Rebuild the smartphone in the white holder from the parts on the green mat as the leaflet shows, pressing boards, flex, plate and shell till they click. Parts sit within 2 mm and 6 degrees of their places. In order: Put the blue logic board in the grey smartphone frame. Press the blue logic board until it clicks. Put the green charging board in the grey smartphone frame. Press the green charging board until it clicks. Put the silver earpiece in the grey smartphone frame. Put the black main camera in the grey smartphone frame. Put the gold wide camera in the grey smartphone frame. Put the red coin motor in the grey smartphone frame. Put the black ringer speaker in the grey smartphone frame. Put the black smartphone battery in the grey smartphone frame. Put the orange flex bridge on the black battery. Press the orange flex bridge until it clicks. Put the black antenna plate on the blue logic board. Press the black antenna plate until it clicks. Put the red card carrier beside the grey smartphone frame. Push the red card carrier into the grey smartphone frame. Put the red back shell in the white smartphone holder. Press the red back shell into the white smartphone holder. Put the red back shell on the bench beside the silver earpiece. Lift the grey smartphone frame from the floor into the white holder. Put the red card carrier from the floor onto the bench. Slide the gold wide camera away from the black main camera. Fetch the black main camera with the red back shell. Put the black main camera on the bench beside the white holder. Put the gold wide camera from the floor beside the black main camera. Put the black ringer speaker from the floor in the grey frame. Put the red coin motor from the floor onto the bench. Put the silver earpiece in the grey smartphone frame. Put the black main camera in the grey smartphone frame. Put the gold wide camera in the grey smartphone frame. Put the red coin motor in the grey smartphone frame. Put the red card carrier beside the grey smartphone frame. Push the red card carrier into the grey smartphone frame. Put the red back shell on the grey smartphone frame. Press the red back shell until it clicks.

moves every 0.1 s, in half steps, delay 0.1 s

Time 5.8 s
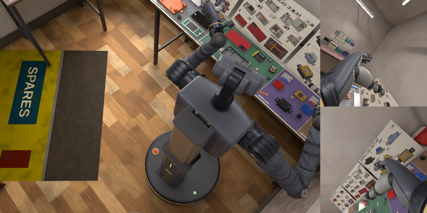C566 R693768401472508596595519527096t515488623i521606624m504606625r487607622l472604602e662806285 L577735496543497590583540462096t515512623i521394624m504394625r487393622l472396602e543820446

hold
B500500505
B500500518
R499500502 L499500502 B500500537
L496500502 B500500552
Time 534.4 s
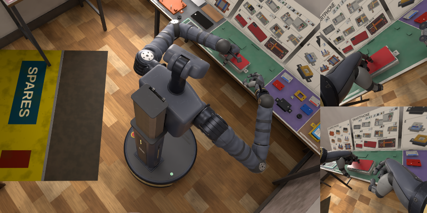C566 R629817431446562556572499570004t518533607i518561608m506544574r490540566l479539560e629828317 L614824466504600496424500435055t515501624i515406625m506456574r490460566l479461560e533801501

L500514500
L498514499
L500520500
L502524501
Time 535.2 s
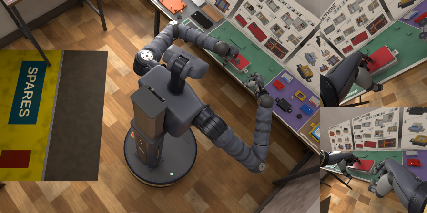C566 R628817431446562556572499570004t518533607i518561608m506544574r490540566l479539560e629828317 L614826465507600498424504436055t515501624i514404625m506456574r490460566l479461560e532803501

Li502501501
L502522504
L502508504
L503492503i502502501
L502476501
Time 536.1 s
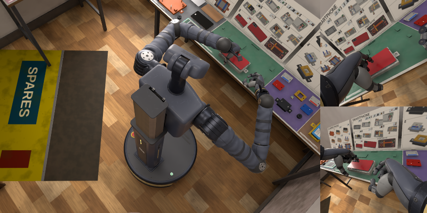C566 R629817431446562556572499570004t518533607i518561608m506544574r490540566l479539560e629828317 L614821465504600496424500436054t515501624i516406626m506456574r490460566l479461560e534800500

hold
Rt500495500i500504500 L491482513491500492500t500504500i500497500
Rt499488501i499513500 L479464530480498483500t500511499i500489499
Rt497482505i497520506 L464460550470498474500
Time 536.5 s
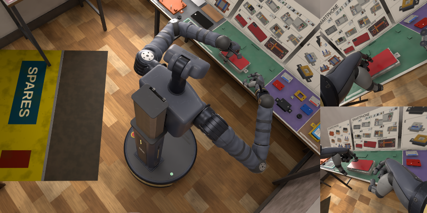C566 R629817431446562556572499570008t518530607i518564608m506544574r490540566l479539560e629828317 L613818467507599492424500435059t515503624i515403625m506456574r490460566l479461560e532800501

Rt497482512i497523516 L453464565460498467500e378530539
R499500502t498477516i498525516 L449466575455498463500
Rt500473510i500523507 L449466575455498460500
Rt501481504 L449468573456498462500
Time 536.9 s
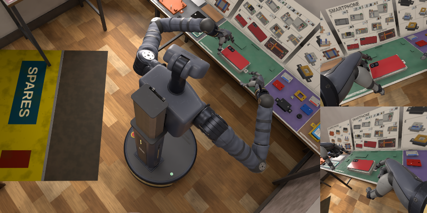C566 R629817431446562556572499570051t515504623i514597625m506544574r490540566l479539560e629828317 L604810480531588464425500434071t515512623i515395624m506456574r490460566l479461560e508806509

L452470570458500463500
Rt500496499 L460476561464500468500
L469482547473498476500
R501500498 L483490525485498487500
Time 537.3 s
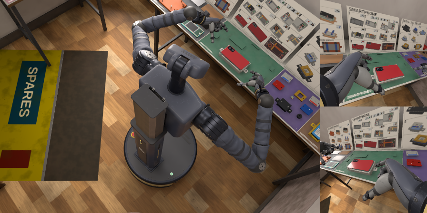C566 R628817431446562556572499570070t516489623i515605624m506544574r490540566l479539560e629828317 L595803493551564443425500434071t515512623i515395624m506456574r490460566l479461560e483812508

hold
hold
L501502498500500500500
R499500502 L500500500
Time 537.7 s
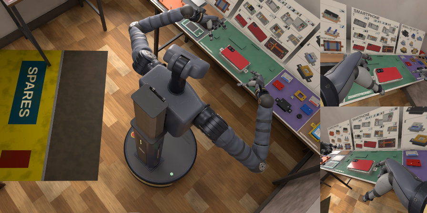C566 R629817431446562556572499570071t515488623i515605624m506544574r490540566l479539560e629828317 L594802495553560440426500433071t515512623i515395624m506456574r490460566l479461560e479812507

L499500502
hold
R501500498 L501500498
L501500498
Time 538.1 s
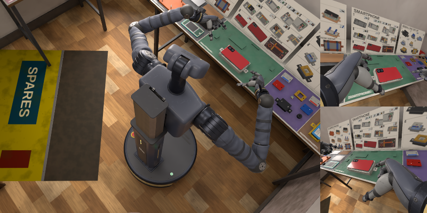C566 R629817431446562556572499570071t515488623i515605624m506544574r490540566l479539560e629828317 L594802495554560440426500433071t515512623i515395624m506456574r490460566l479461560e479813507

hold
hold
hold
hold
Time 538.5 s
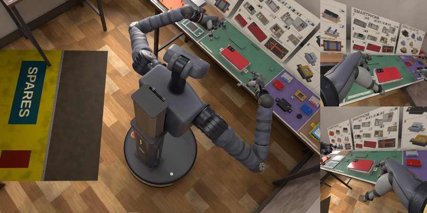C566 R629817431446562556572499570071t515488623i515605624m506544574r490540566l479539560e629828317 L594802495553560440426500433071t515512623i515395624m506456574r490460566l479461560e479813507

hold
hold
hold
hold
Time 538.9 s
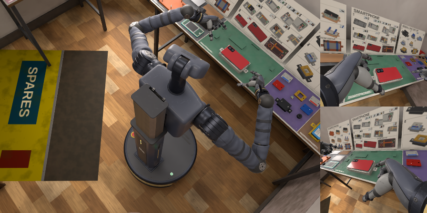C566 R629817431446562556572499570071t515488623i515605624m506544574r490540566l479539560e629828317 L594802495553560440426500433071t515512623i515395624m506456574r490460566l479461560e479813507

done
